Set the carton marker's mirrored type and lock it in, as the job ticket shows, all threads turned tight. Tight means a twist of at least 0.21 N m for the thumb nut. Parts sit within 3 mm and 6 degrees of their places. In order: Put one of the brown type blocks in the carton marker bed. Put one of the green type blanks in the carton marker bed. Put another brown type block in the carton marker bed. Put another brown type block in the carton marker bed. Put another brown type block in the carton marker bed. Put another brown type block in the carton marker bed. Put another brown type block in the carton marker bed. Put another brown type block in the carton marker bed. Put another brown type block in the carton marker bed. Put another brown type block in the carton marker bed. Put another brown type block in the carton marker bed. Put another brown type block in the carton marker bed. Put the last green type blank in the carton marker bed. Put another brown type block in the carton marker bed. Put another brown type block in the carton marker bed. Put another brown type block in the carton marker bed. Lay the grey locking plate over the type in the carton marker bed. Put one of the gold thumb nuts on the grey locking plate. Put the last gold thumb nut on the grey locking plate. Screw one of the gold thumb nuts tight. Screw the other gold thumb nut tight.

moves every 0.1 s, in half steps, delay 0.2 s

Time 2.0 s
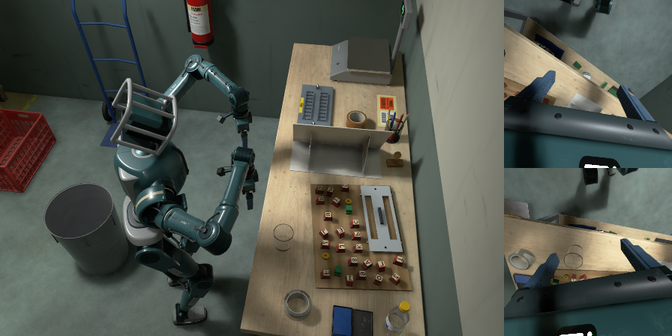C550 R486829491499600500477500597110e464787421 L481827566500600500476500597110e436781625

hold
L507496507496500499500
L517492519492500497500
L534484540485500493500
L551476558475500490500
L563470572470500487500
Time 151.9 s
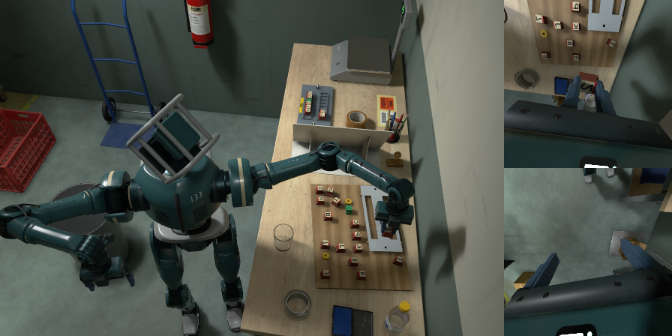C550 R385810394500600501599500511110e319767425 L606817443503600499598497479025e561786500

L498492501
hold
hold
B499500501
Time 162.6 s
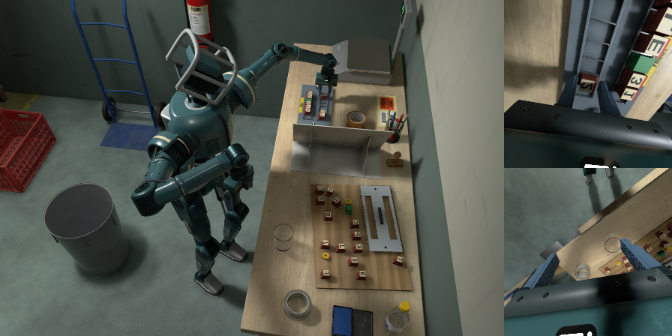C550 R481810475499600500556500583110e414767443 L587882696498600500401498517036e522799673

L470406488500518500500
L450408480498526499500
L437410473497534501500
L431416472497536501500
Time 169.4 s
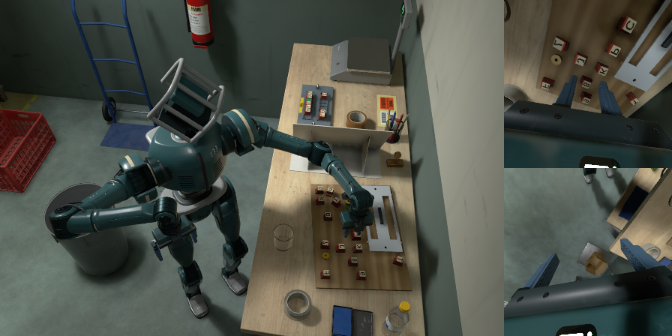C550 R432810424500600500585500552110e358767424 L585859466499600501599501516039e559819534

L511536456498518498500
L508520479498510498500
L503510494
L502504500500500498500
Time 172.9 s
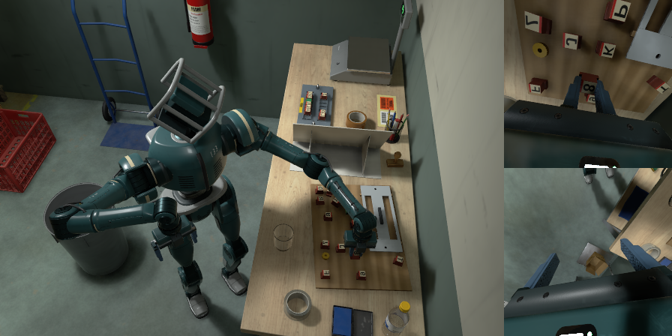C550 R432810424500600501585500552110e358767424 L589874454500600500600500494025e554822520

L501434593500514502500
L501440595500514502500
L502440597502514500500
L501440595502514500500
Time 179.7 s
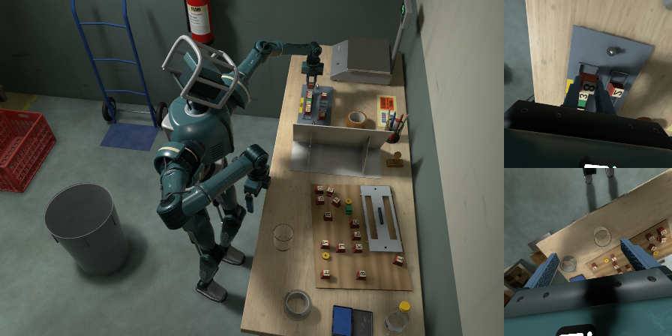C550 R496810473499600500541500591110e436767431 L569873706500600500599500483025e504799676

hold
L501500498
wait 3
L500516500
L501532503
L499542502
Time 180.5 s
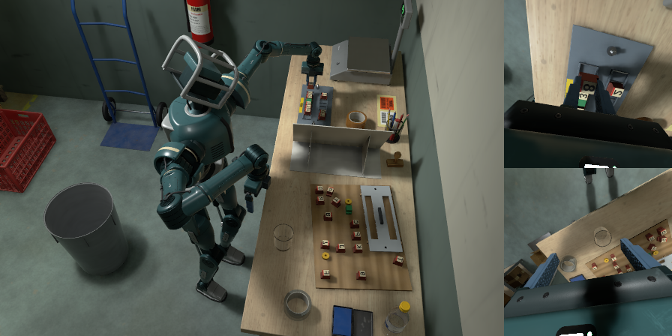C550 R496810473499600500541500591110e436767431 L569873706500600500599500483025e504798676

L499542502
L500536500
L499526502
L500514500
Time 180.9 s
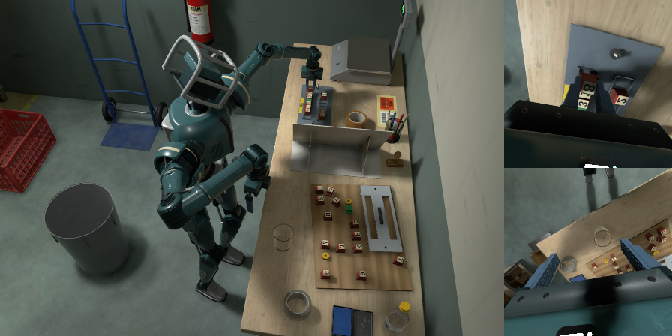C550 R496810473499600500541500591110e436767431 L569881706500600500599500483025e506802675

hold
hold
L500500500500500500511
hold
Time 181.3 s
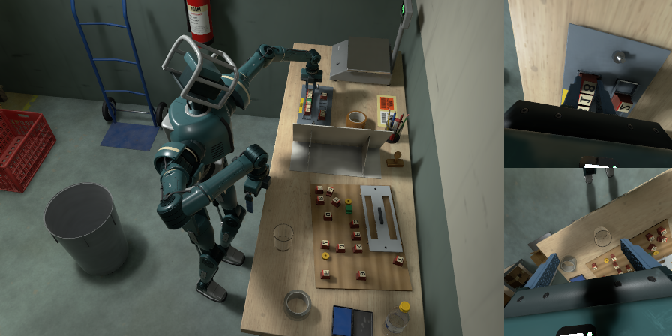C550 R496810473499600500541500591110e436767431 L569884707500600500599500483025e507803674

L500500500
hold
L500496500
L500482500
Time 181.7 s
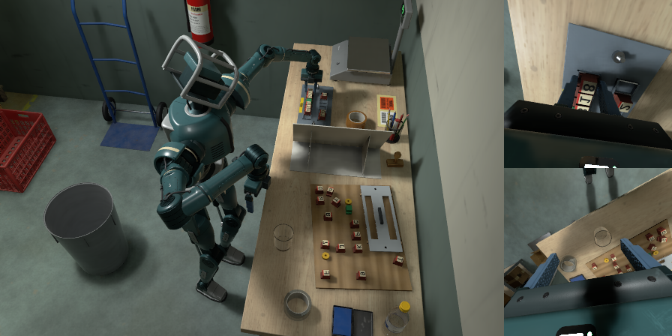C550 R496810473499600500541500591110e436767431 L569884707500600500599500483036e507803674

L501460498
L500432491
L501412476500500500503
L503410452
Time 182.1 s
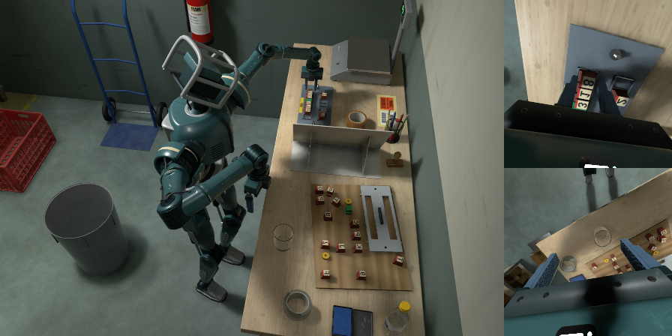C550 R496810473499600500541500591110e436767431 L569879706500600500599500483036e506801675

L504416428
L504422414499498502500
L505424412
L506426411
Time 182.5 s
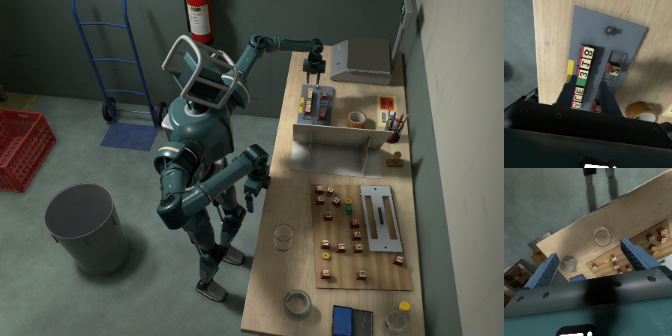C550 R496810473499600500541500591110e436767431 L570860695500600500599500483039e499793677

L504426410
L504426410500498500500
L504428410
L505430408
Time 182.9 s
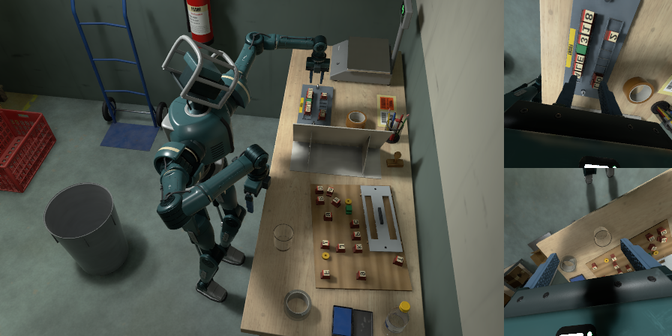C550 R496810473499600500541500591110e436767431 L571845676500600500599500484039e496789678

L506432406
L505436403
L503444407
Re502500501 L503460429e549530476
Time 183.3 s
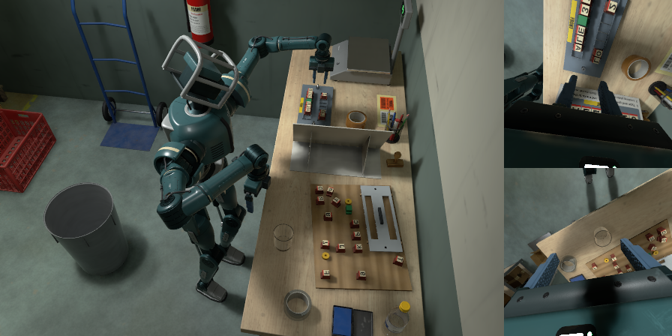C550 R496810473499600500541500591110e436767431 L572830657500600500599500485039e501793677

L503476454e530506486
Re500498500 L500484469e514488491
Re499500502 L500488470e510486494
L501486471e511488492
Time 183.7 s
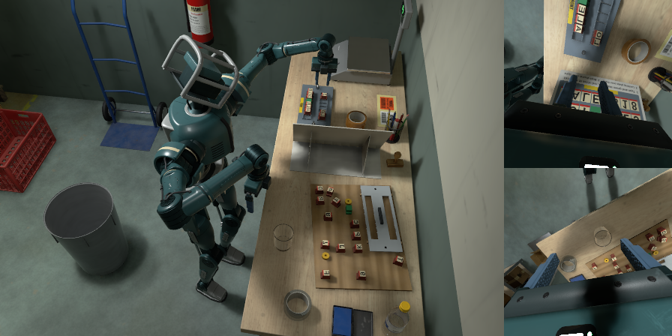C550 R496810473499600500541500591110e436767431 L573822644500600500599500485039e511800672

Re499498502 L502484470e511486492
L501486471e512486490
L500478453e520482483
L499470419e535472471
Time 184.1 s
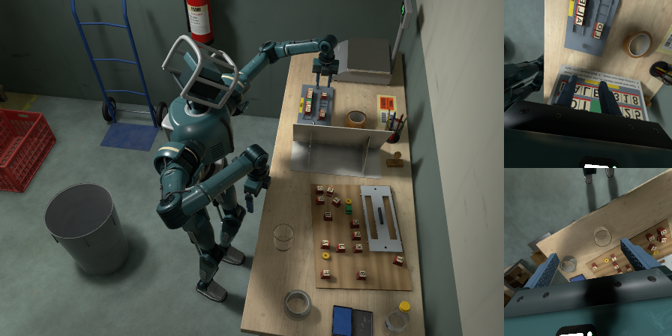C550 R496810473499600500541500591110e436766432 L573820637500600500599500485039e513797670

L501468394e545466460
L500474387
L497484384500502500500
L495492383500504500500
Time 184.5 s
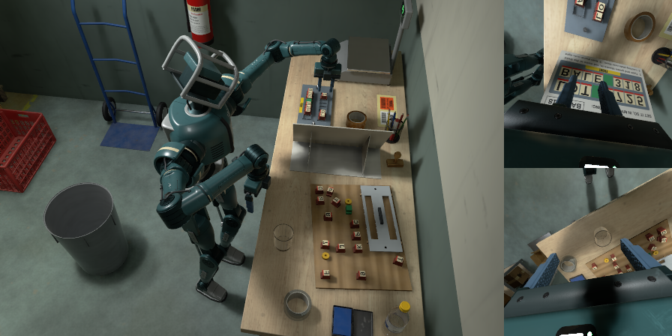C550 R496810473499600500541500591110e436766432 L573814620500600500599500485039e520792665

L497502384498504499500
L497510384
L495520385498502499500
L495526385e540488431
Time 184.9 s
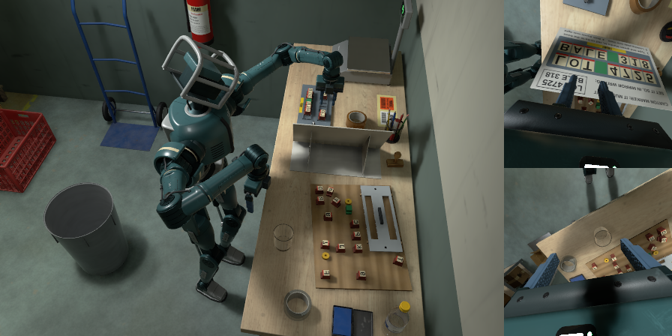C550 R496810473499600500541500591110e436766432 L572813596500600500599500483039e531787653

L496532390499502502500e537492429
L497538393e534498425
L497548393500500500500e531506424
L497554397
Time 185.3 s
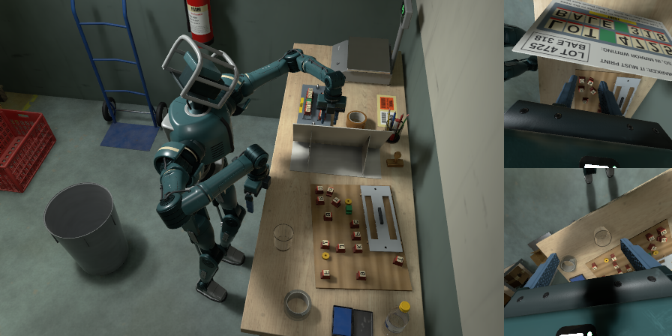C550 R496810473499600500541500591110e436766432 L572817575500600500598500482039e539785638

L498558400498498499500
L497564402498496499500
L499568407498496499500
L498574409498496499500
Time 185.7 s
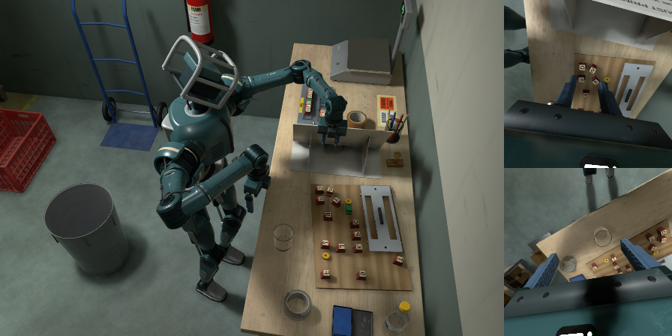C550 R496810473499600500541500591110e436766432 L571830550500600500599500483039e546787622

L499576411500494500500e505526421
L499580414500494500500
L499580416498494499500
L498580418498494499500
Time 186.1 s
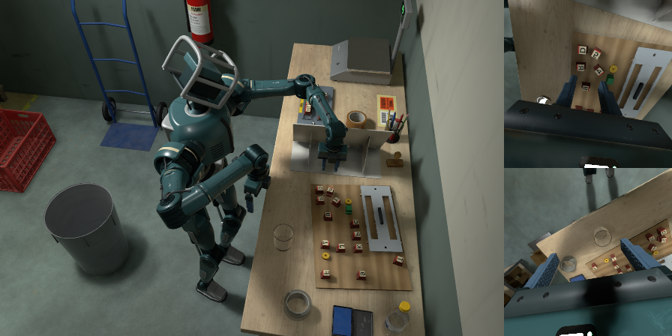C550 R496810473499600500541500591110e436766432 L571845531500600501599500487039e548793605

L499578419498494499500
L500576421
L500564435500496500500
L502544454
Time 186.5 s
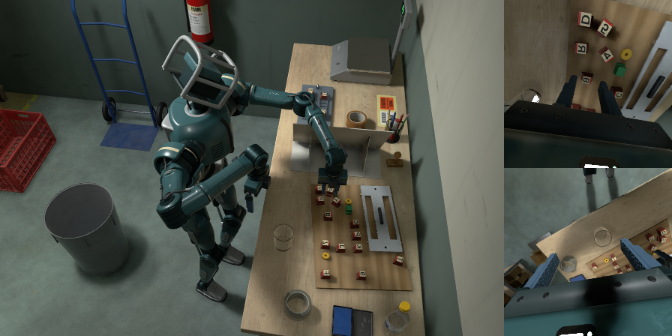C550 R496810473499600500541500591110e436766432 L571862514500600500600500491039e546802587

L500528473
L501514489
L501506498
hold
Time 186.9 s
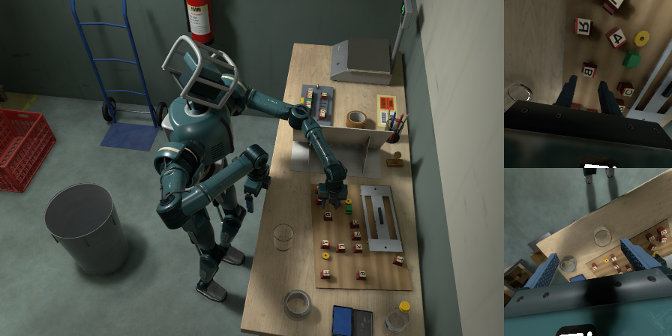C550 R496810473499600500541500591110e436766432 L570871506499600500600501492039e541808574

hold
hold
Le501484498
Le501472498
Le500468496
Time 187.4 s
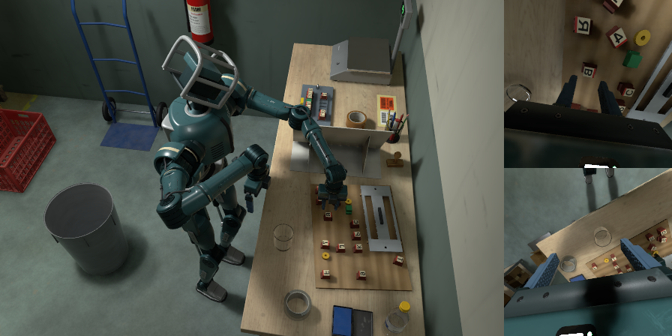C550 R496810473499600500541500591110e436766432 L571871505500600500600500492039e541808574

Le498466495
L500500500e498464490
Re500500500 Le494466490
Le494472490
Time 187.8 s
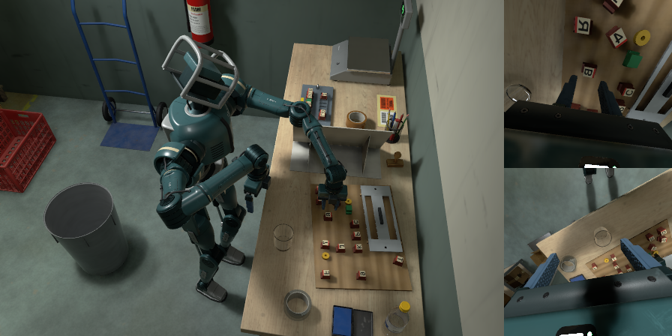C550 R496810473499600500541500591110e435766432 L571871505500600500600500492039e541802573

L500500500
hold
hold
hold
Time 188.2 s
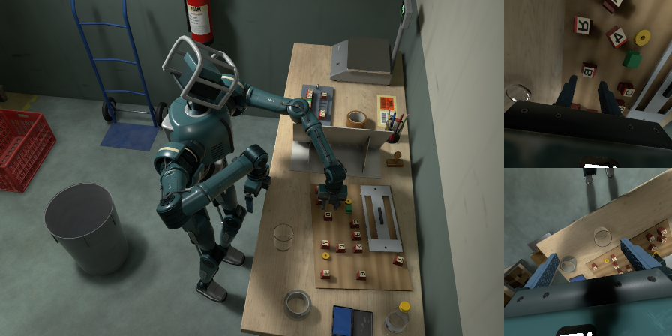C550 R496810473499600500541500591110e435767432 L571871505500600500600500492039e540796571

hold
L502518501500498500500
L502538501e497520492
L503556499e493532487
L503560499e493536483
